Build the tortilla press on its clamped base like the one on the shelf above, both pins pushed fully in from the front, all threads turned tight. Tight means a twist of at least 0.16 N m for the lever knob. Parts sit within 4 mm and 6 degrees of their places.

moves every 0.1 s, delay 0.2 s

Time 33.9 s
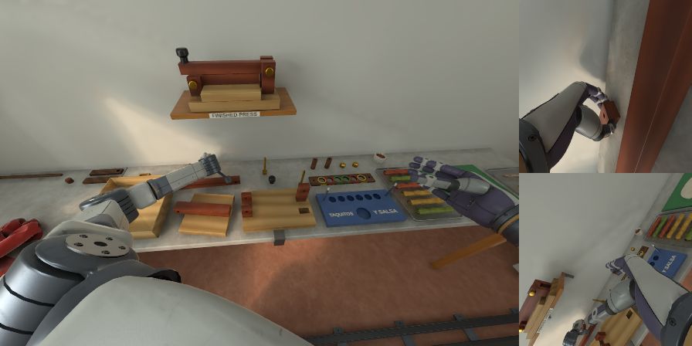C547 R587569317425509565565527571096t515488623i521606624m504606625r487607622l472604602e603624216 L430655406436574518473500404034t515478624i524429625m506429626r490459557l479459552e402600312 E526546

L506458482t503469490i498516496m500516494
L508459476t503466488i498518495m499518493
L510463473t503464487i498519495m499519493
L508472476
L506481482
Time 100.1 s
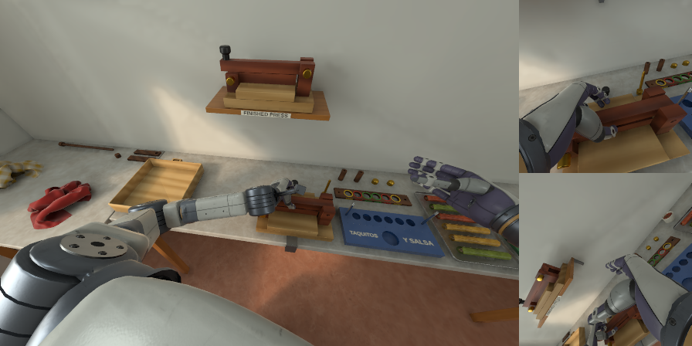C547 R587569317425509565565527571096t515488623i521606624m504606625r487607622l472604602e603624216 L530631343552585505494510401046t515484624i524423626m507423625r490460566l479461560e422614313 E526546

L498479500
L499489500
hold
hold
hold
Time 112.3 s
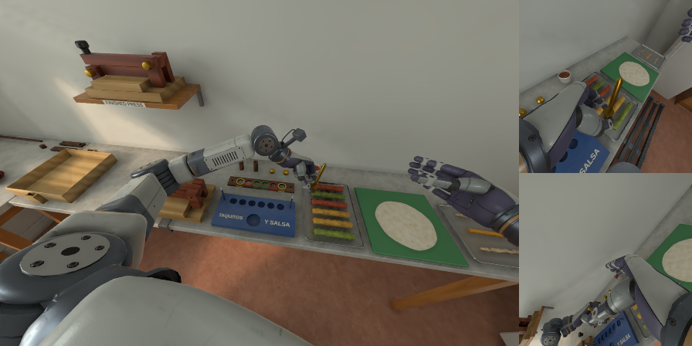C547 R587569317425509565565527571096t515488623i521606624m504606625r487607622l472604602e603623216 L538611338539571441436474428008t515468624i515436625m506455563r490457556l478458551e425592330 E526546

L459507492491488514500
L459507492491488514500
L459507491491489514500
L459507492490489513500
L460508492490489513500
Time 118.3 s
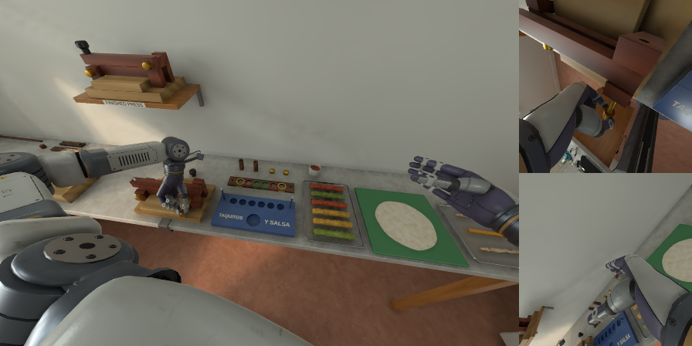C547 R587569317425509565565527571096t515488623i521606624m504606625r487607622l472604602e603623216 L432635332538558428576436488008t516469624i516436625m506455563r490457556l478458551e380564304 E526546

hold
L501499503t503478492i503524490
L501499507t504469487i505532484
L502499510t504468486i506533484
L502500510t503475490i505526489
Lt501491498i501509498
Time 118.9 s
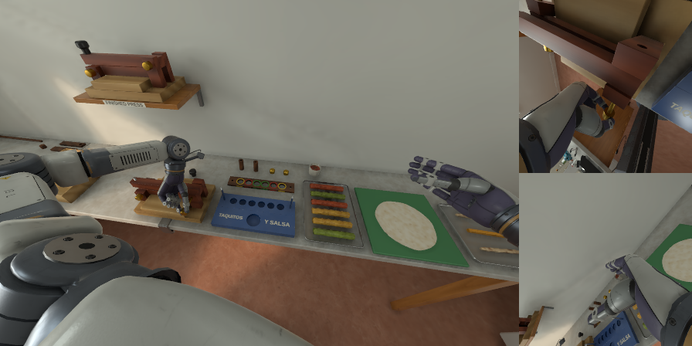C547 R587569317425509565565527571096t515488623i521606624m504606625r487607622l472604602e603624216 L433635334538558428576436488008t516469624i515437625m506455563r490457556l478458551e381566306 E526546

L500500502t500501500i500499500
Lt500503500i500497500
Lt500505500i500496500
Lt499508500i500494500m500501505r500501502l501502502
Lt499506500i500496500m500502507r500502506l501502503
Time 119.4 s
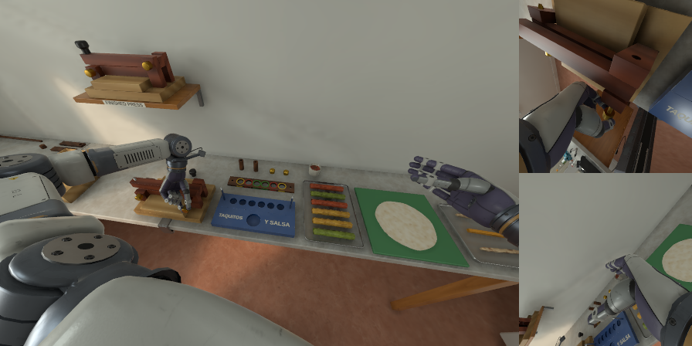C547 R587569317425509565565527571096t515488623i521606624m504606625r487607622l472604602e603623216 L433635336538558428576436488011t516471624i515434625m506455563r490457556l478458551e382567306 E526546

Lm500501507r500500505l500502506
L500500499m500500506r500501503
L499500494m500499503r500500502l500500503
L498500488m500500502r500500502l501500502
L498500484502498500500m500500502r500500502
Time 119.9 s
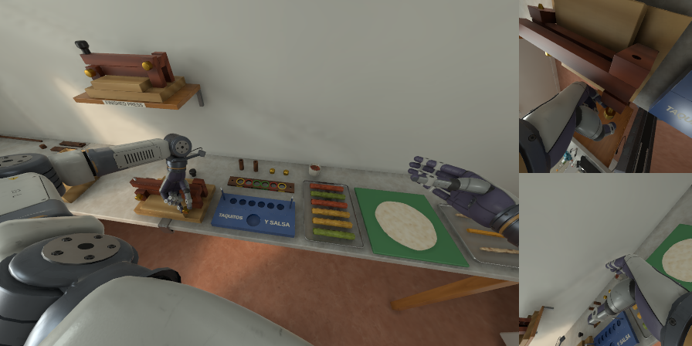C547 R587569317425509565565527571096t515488623i521606624m504606625r487607622l472604602e603623216 L433635336538558428576436488020t515478624i515429625m506457572r490459562l478461557e382566306 E526546

L498499484505496499500r500500502l500500502
L500497488509492498500r500500502l500500501
L501495493512489498500
L502495496514488498500r500501501
L502496496515488498500
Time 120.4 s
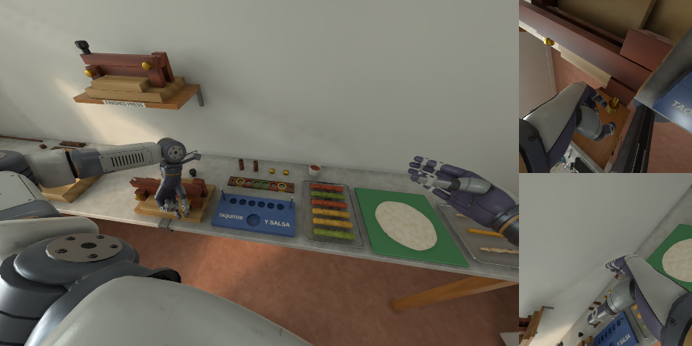C547 R587569317425509565565527571096t515488623i521606624m504606625r487607622l472604602e603623216 L433635330542562434576436488020t515478624i515429625m507457574r490459565l478461560e378560301 E526546

L503496496515487497500e491474477
L503496496515487497500e491476475
L503496496515487497500
L503496495515488498500
L503496496514488498500
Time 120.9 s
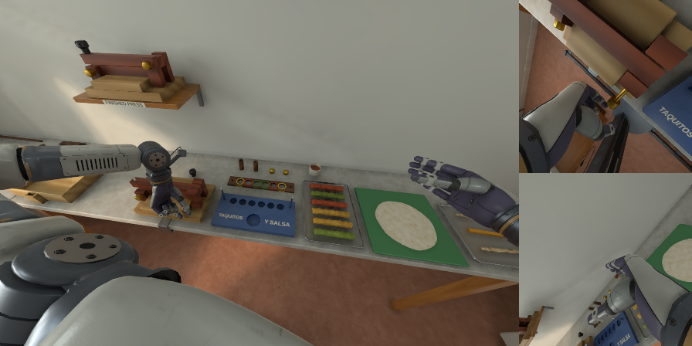C547 R587569317425509565565527571096t515488623i521606624m504606625r487607622l472604602e603623216 L435633329557574465576436488020t515478624i515429625m507457574r490460566l479461560e372544288 E526546

L503497498512490498500
L502498504507493499500
L503499511503497499500
L503500518
L503500520501500500500
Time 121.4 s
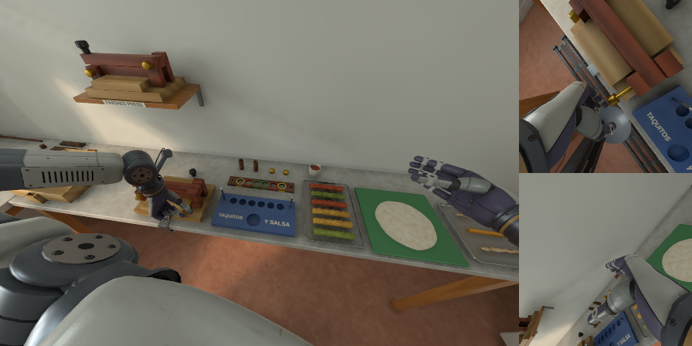C547 R587569317425509565565527571096t515488623i521606624m504606625r487607622l472604602e603623216 L436631329563577490576436488020t515478624i515429625m507457574r490460566l479461560e371539283 E526546

L503500519
L503500517
L502501514
L502500512
L501500509
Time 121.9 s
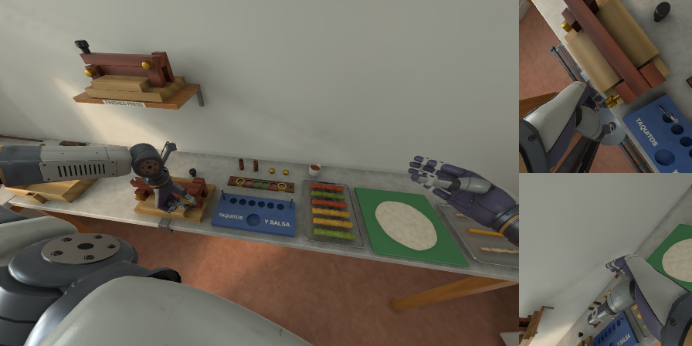C547 R587569317425509565565527571096t515488623i521606624m504606625r487607622l472604602e603623216 L438631337563577490576436488020t515478624i515429625m507457574r490460566l479461560e372543287 E526546

L501500506i500500501
hold
L501500502
L500500500
L500500499
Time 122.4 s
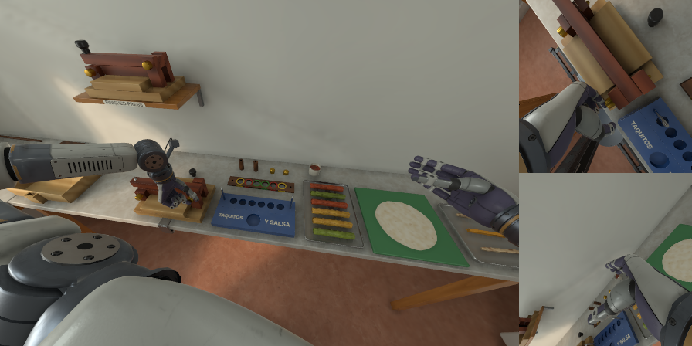C547 R587569317425509565565527571096t515488623i521606624m504606625r487607622l472604602e603623216 L438631341563577490576436488020t515478624i515428626m507457574r490460566l479461560e372546289 E526546

L500500497i501501499
L500501496
L499501494
L498500493
L498500491i499500500
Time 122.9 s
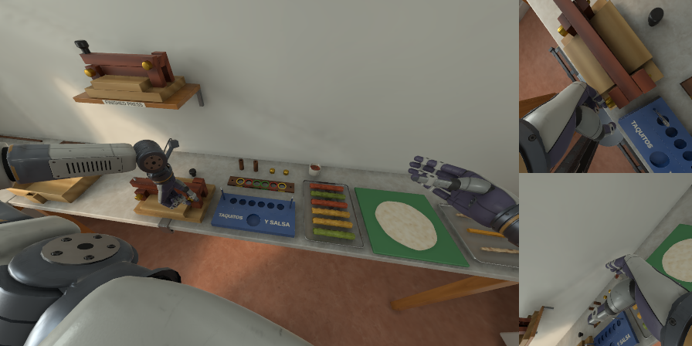C547 R587569317425509565565527571096t515488623i521606624m504606625r487607622l472604602e603623216 L438631340563577491576436488020t515478624i516429625m507457574r490460566l479461560e372545288 E526546

L499500490
hold
hold
hold
L498498494
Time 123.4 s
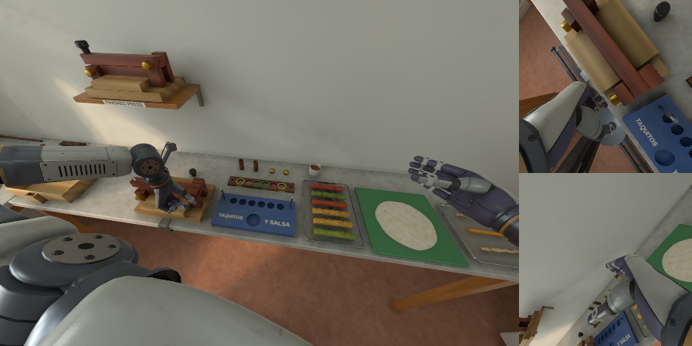C547 R587569317425509565565527571096t515488623i521606624m504606625r487607622l472604602e603623216 L438631336563577491576436488020t515478624i515429625m507457574r490460566l479461560e372542286 E526546

L498496488
L497494484
L498494485
L498496490
hold
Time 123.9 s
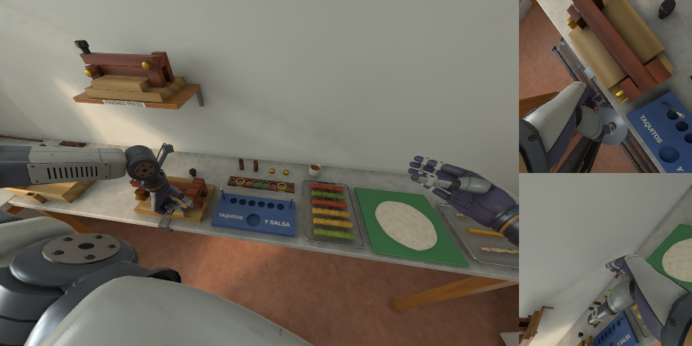C547 R587569317425509565565527571096t515488623i521606624m504606625r487607622l472604602e603623216 L437629331563577491576436488020t515478624i515429625m507457574r490460566l479461560e371538283 E526546

hold
hold
hold
E509500
E532500
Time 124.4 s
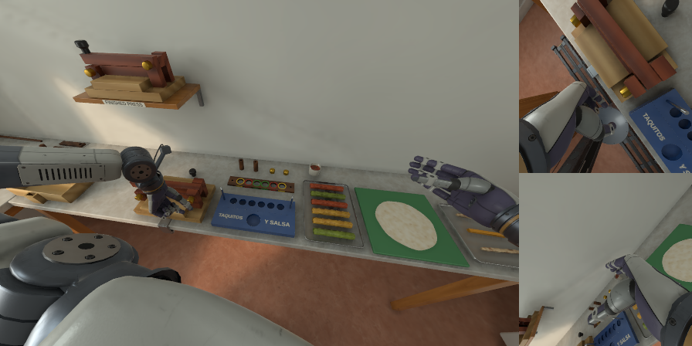C547 R587569317425509565565527571096t515488623i521606624m504606625r487607622l472604602e603623216 L436629330563577490576436488020t515478624i515429625m507457574r490460566l479461560e371537281 E526546

E566501
E597501
E614502
E611501
E589501
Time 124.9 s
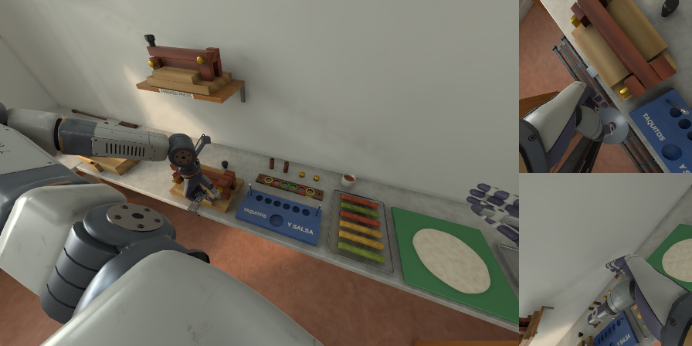C547 R611569283450509586585527546096t515488623i521606624m504606625r487607622l472604602e593623182 L473629345557577470567436463020t515478624i515429625m507457574r490460566l479461560e396537321 E545546

E555501
hold
hold
hold
hold
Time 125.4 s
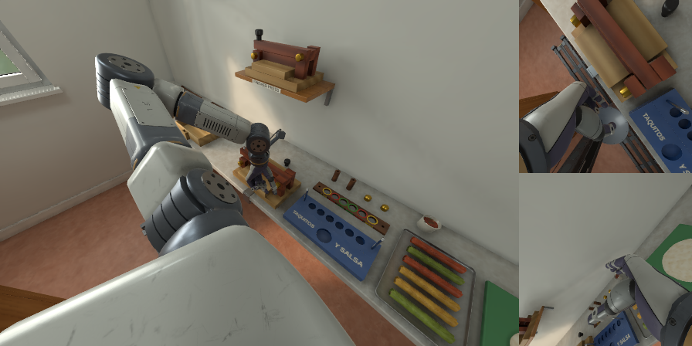C547 R623569246479509597595527518096t515488623i521606624m504606625r487607622l472604602e574623156 L510629348545577454553436444020t515478624i515429625m507457574r490460566l479461560e429537348 E563546

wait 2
Li500499500
Lt500505501i501493501m499500506
Lt500516502i503481502m499495524
Lt500526501i506472500m498470544
Lt500526499i507478499m497448541
Lt500518497i506486498m501451523
Li503494498m503469504
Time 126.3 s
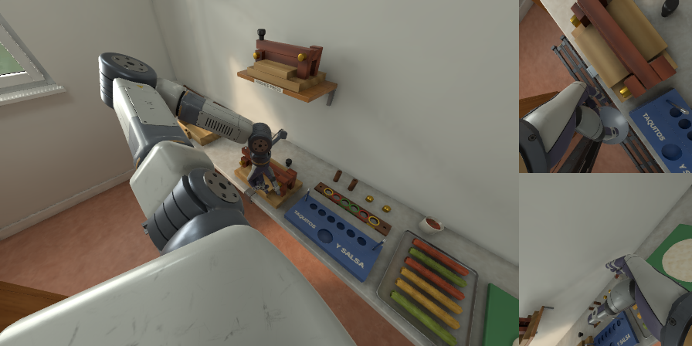C547 R623569246479509597595527517096t515488623i521606624m504606625r487607622l472604602e574623156 L511629348545577454553436444062t515499626i519404627m503440613r490460566l479461560e429537349 E563546

Li501497499m503484500
hold
L501499501t500493501i500507500m501511500
L502496505501502501500t500484501i500512501m500512500
L505490511503505501500i500512500m500511500
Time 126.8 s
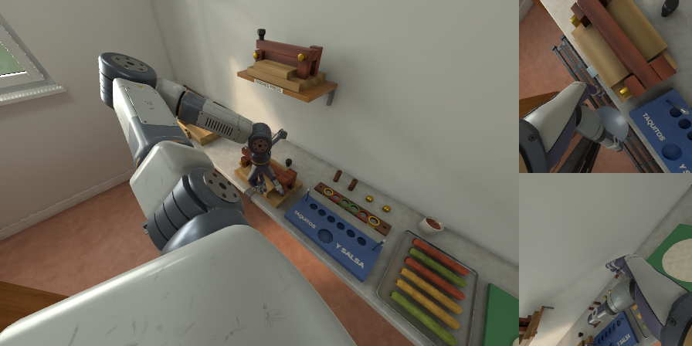C547 R623569246479509597595527517096t515488623i521606624m504606625r487607622l472604602e574623156 L511629348545577454553436444096t515511623i524395625m507395626r490460566l479461560e429537349 E563546

L509482520506509501500t500489500i500510500m500512500
L512476528508512502500t500488500i500511500m500512500
L515474534510514503500t500493500i500510500m500510500
L516476536511515503500t500495500i500504500
L517482536511516503500t501500500m500501500
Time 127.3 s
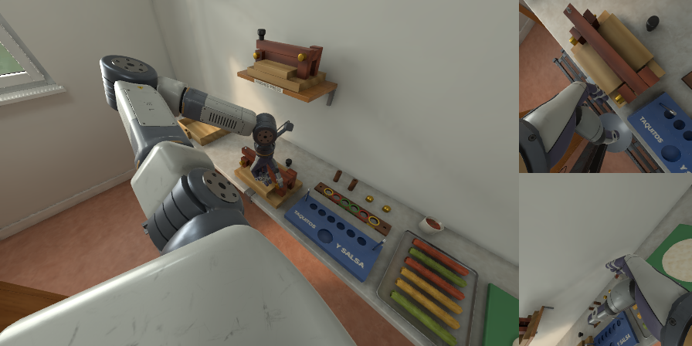C547 R623568246479509597595527517096t515488623i521606624m504606625r487607622l472604602e574623156 L514622355538581455547441434062t515492624i523414626m507416625r490460566l479461560e430538350 E563546

L516488537512516503500t501491499i500504499m500504499r500500499l500500499
L516496537512516502500t500499500i500501500m500501500r500499500l501500500
L516501537512516502500t499500500i500501500
L516505536511516503500r500500501
L516507536511515503500m500499500
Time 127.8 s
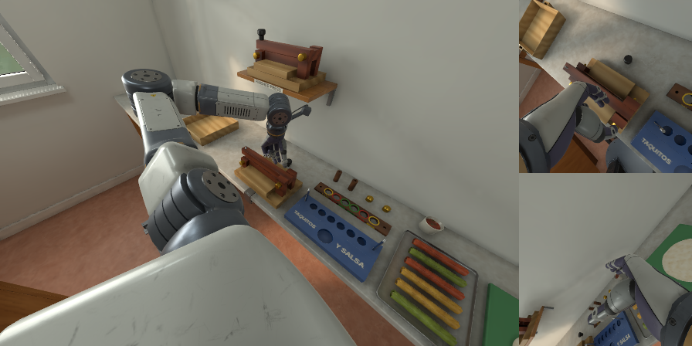C547 R623569246479509597595527517096t515488623i521606624m504606625r487607622l472604602e574623156 L522615375521591464527460413048t515484624i523421625m507422625r490460566l479461559e438548356 E563546

L516510536512515503500
L516513537512516502500
L515518536512516502500
L515524536512516502500
L515532535512515503500
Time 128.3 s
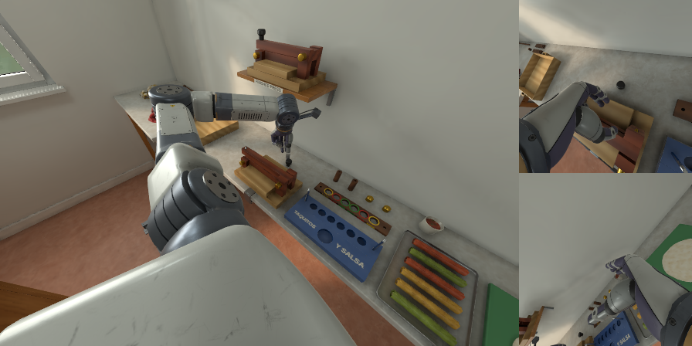C547 R623569246479509597595527517096t515488623i521606624m504606625r487607622l472604602e574623156 L529620394509597478503478403050t515486624i523421625m507421625r490460566l479461560e445557360 E563546

L515537533511514502500
L514539530510514502500e518519504
L511535526509512502500e514517502
L508524519507509501500e511514501
L504516511504505500500e507508501
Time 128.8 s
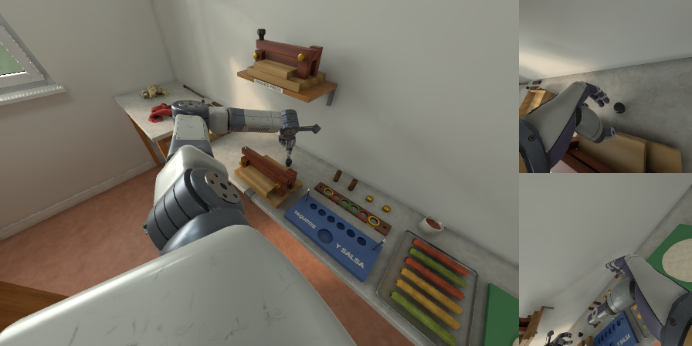C547 R623569246479509597595527517096t515488623i521606624m504606625r487607622l472604602e574623156 L536636411501600495478495403050t515486624i523421625m507421625r490460566l479461560e454568362 E563546

L502507505e502503500
hold
hold
hold
L500505500
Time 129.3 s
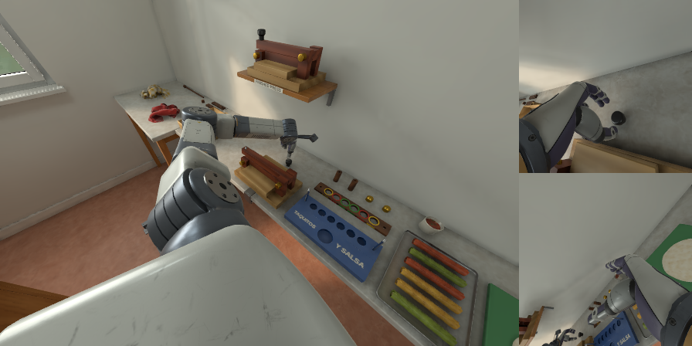C547 R623569246479509597595527517096t515488623i521606624m504606625r487607622l472604602e574623156 L538642416500600500472500404050t515486624i523421625m507421625r490460566l479461560e456570362 E563546

L500510500
L501516499
L501519499
L500518500
L500515500
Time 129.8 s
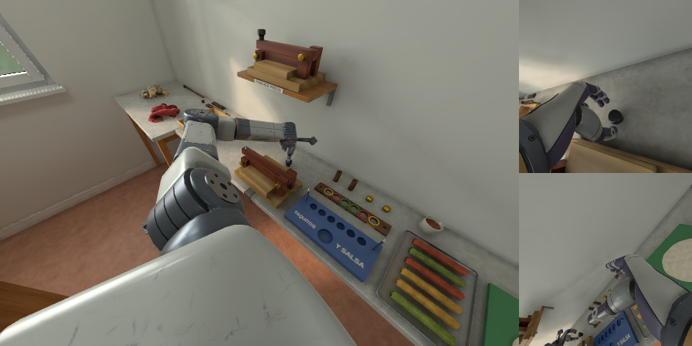C547 R623569246479509597595527517096t515488623i521606624m504606625r487607622l472604602e574623156 L538646415500600500472500404050t515486624i523421625m507421625r490460566l479461560e456572362 E563546

L500512500
L500510500
hold
hold
hold
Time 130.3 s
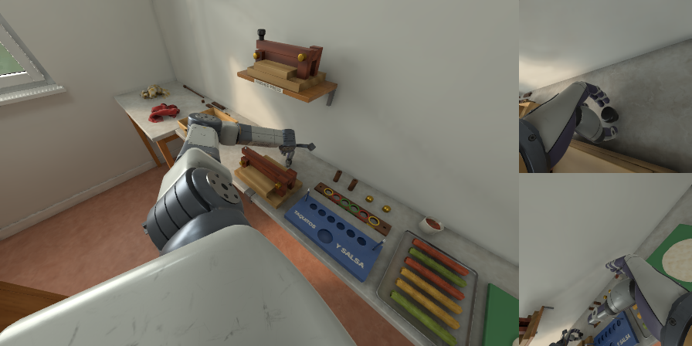C547 R623569246479509597595527517096t515488623i521606624m504606625r487607622l472604602e574623156 L538653416500600500472500404050t515486624i523421625m507421625r490460566l479461560e458575362 E563546

Lt500488500i500512500m500512500
hold
Lt500489500i500513500m500513500
Lt500490500i500506500m500506500
Lt501500500i500501500m500501500
Lt502487496i499506498m499506497r500500498l500500499
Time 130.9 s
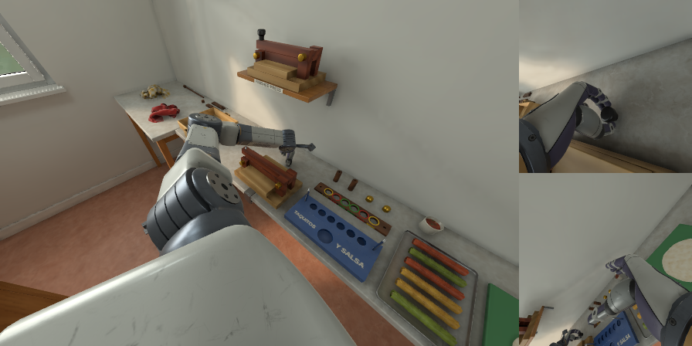C547 R623569246479509597595527517096t515488623i521606624m504606625r487607622l472604602e574623156 L538653416500600500472500404028t515476625i524432626m507433626r490460566l479461560e458575362 E563546

L500501500t503474490i498514495m499513494r500500497l500500497
Lt504465485i498518493m499517492r500500497
Lr500500497l501500497
Lt503466486i497520493m499517492r500500497
Lr500500497l501500498
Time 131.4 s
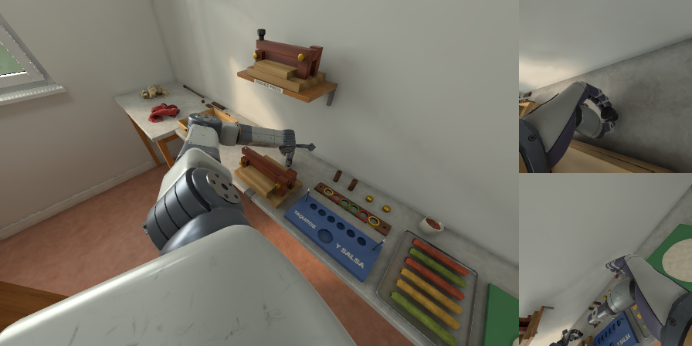C547 R623569246479509597595527517096t515488623i521606624m504606625r487607622l472604602e574623156 L538653416500600500472500404024t515473624i524434625m506435625r490460563l479461557e458575362 E563546

Lr500500497l500500498
hold
L500499500m501517493r500499497l500500498
L500494500
L500486500
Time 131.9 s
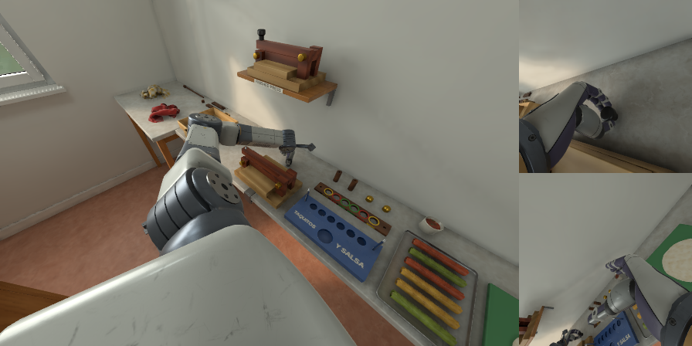C547 R623569246479509597595527517096t515488623i521606624m504606625r487607622l472604602e574623156 L538653416500600500472500404023t515473624i524434625m505435625r491460559l479461553e458575362 E563546

L498473498t503467487r499499499l500499499
L495463496500498500500
L489457490500495500500t503468487i497518494m499516493r499499499l500499499
L483456485500491500500
L476458479500488500500
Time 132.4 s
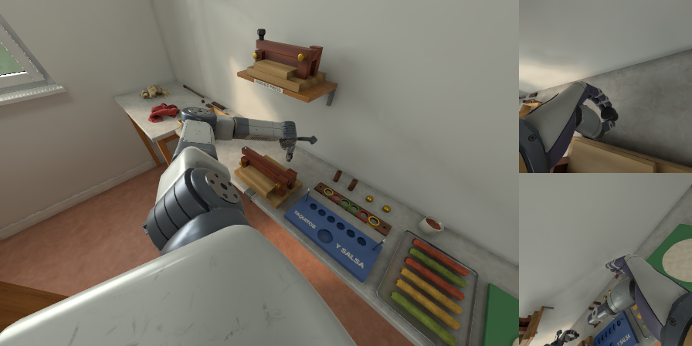C547 R623569246479509597595527517096t515488623i521606624m504606625r487607622l472604602e574623156 L536639414500600500475500403024t515473624i524434625m507435625r490459557l479460552e453568362 E563546

L471460475500485500500t503469488r500498499l500499499
L465464475500482500500
L463467479499481500500
L462472486499480500500
L463476491499479500500
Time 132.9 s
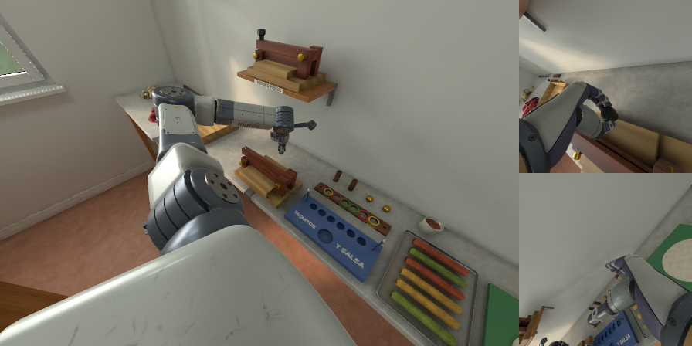C547 R623569246479509597595527517096t515488623i521606624m504606625r487607622l472604602e574623156 L521620403501600501501501400024t515473624i524434625m506435625r490457556l478459551e442553358 E563546

L463481496499479500500
L464484499500480499500
L464486503500480499500e486486489
L464489506500480500500
L466495514499480500500
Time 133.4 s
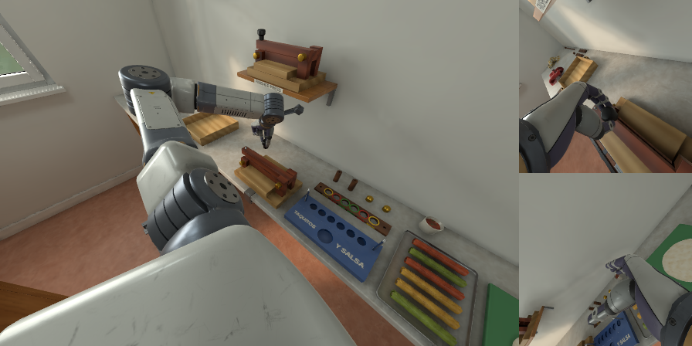C547 R623569246479509597595527517096t515488623i521606624m504606625r487607622l472604602e574623156 L505611401502600501532500405024t515473624i524434625m506435625r490457556l478459551e435543353 E563546

L467502521499480500500
L470508526500481500500
L473512527500483500500
L481516520500488500500
L488519513500492500500
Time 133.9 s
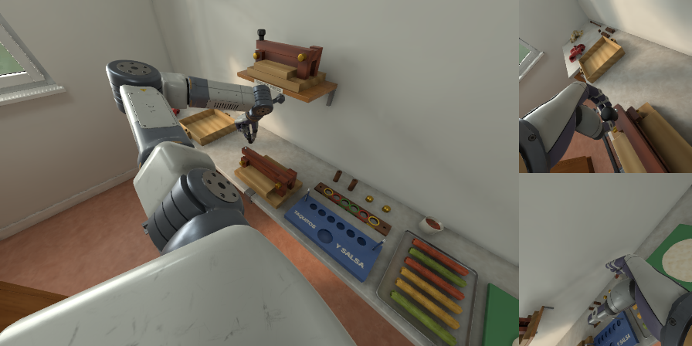C547 R623569246479509597595527517096t515488623i521606624m504606625r487607622l472604602e574623156 L488611410502600501562499421024t515473624i524434625m506435625r490457556l478459551e431540351 E563546

L495519506
L498516502
L500510500
hold
hold
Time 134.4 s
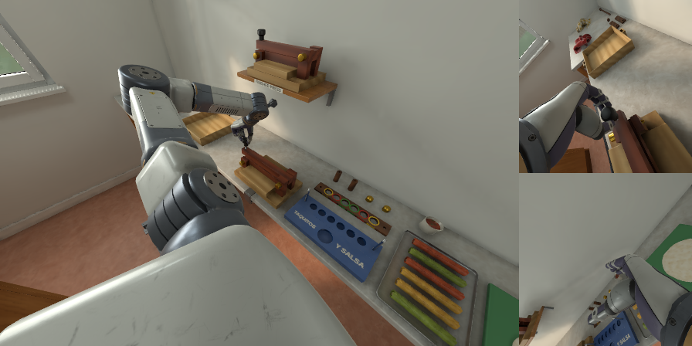C547 R623569246479509597595527517096t515488623i521606624m504606625r487607622l472604602e574623156 L484619414502600501569499428024t515473624i524434625m506435625r490457556l478459551e434543353 E563546

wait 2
L500500499501500500500
hold
L500501499501500501500
L500501499501500501500
L500503499501500501500
